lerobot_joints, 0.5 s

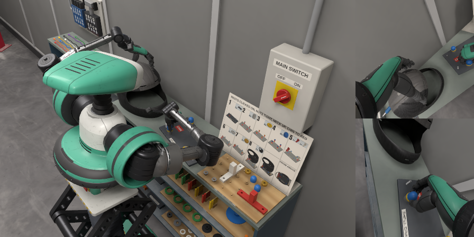R joints 77 11 -90 91 44 -58 44, 465 157 59, 0 0 -100, 71 71 0, 16, tips 13 31 124, 24 64 125, 7 61 125, -11 43 56, -22 42 51. L joints 93 91 -65 115 89 -73 15, 465 379 311, -1 1 -100, -99 16 1, 96, tips 15 12 123, 21 -106 124, 4 -106 125, -13 -107 122, -28 -104 102. Torso joints 233. Base. Camera -300 -809 1095, 50 60 -62, 76 -65 0
{"right_j1.pos": 76.8, "right_j2.pos": 10.7, "right_j3.pos": -90.1, "right_j4.pos": 91.3, "right_j5.pos": 43.9, "right_j6.pos": -57.9, "right_j7.pos": 44.4, "right_grip.pos": 17, "right_thumb_x.pos": 13.4, "right_thumb_y.pos": 31.1, "right_thumb_z.pos": 124.2, "right_index_x.pos": 23.9, "right_index_y.pos": 63.8, "right_index_z.pos": 125.3, "right_middle_x.pos": 6.6, "right_middle_y.pos": 60.7, "right_middle_z.pos": 124.7, "right_ring_x.pos": -10.5, "right_ring_y.pos": 43.1, "right_ring_z.pos": 56.0, "right_little_x.pos": -21.9, "right_little_y.pos": 42.0, "right_little_z.pos": 51.1, "left_j1.pos": 92.7, "left_j2.pos": 91.2, "left_j3.pos": -64.8, "left_j4.pos": 114.7, "left_j5.pos": 88.9, "left_j6.pos": -72.9, "left_j7.pos": 15.5, "left_grip.pos": 100, "left_thumb_x.pos": 15.1, "left_thumb_y.pos": 12.0, "left_thumb_z.pos": 123.1, "left_index_x.pos": 21.1, "left_index_y.pos": -105.7, "left_index_z.pos": 124.2, "left_middle_x.pos": 4.0, "left_middle_y.pos": -106.2, "left_middle_z.pos": 125.3, "left_ring_x.pos": -12.5, "left_ring_y.pos": -106.9, "left_ring_z.pos": 121.6, "left_little_x.pos": -28.1, "left_little_y.pos": -104.4, "left_little_z.pos": 102.2, "t1.pos": 232.9, "forward.pos": 0.0, "left.pos": 0.0, "turn_left.pos": 0.0}

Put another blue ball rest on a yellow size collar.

{"right_j1.pos": 77.0, "right_j2.pos": 10.5, "right_j3.pos": -89.9, "right_j4.pos": 91.5, "right_j5.pos": 44.2, "right_j6.pos": -58.3, "right_j7.pos": 44.4, "right_grip.pos": 21, "right_thumb_x.pos": 12.7, "right_thumb_y.pos": 28.9, "right_thumb_z.pos": 124.5, "right_index_x.pos": 22.6, "right_index_y.pos": 66.8, "right_index_z.pos": 125.4, "right_middle_x.pos": 5.4, "right_middle_y.pos": 63.1, "right_middle_z.pos": 125.0, "right_ring_x.pos": -10.7, "right_ring_y.pos": 43.2, "right_ring_z.pos": 55.7, "right_little_x.pos": -22.0, "right_little_y.pos": 41.9, "right_little_z.pos": 51.6, "left_j1.pos": 92.7, "left_j2.pos": 91.3, "left_j3.pos": -64.8, "left_j4.pos": 114.8, "left_j5.pos": 88.9, "left_j6.pos": -72.8, "left_j7.pos": 15.5, "left_grip.pos": 100, "left_thumb_x.pos": 15.1, "left_thumb_y.pos": 12.0, "left_thumb_z.pos": 123.1, "left_index_x.pos": 21.1, "left_index_y.pos": -105.7, "left_index_z.pos": 124.2, "left_middle_x.pos": 4.0, "left_middle_y.pos": -106.2, "left_middle_z.pos": 125.3, "left_ring_x.pos": -12.5, "left_ring_y.pos": -106.9, "left_ring_z.pos": 121.6, "left_little_x.pos": -28.1, "left_little_y.pos": -104.4, "left_little_z.pos": 102.2, "t1.pos": 233.0, "forward.pos": 0.0, "left.pos": 0.0, "turn_left.pos": 0.0}
